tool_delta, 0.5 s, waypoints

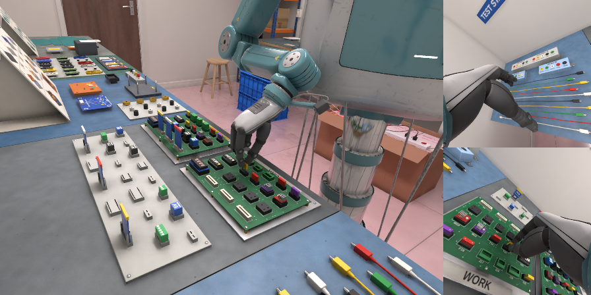R 66 311 534, -9 99 -5, -89 -10 -45, 0, tips 15 39 124, 17 54 125, 7 45 63. L 304 49 205, 0 100 0, 40 0 92, 96, tips 15 12 123, 21 -106 124, 4 -106 125. Base. Camera 356, 3 47 88, 100 -5 0

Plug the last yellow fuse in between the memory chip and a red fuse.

R500499509501500499500t502511496i502490496m500500500 L500500500 B500500500
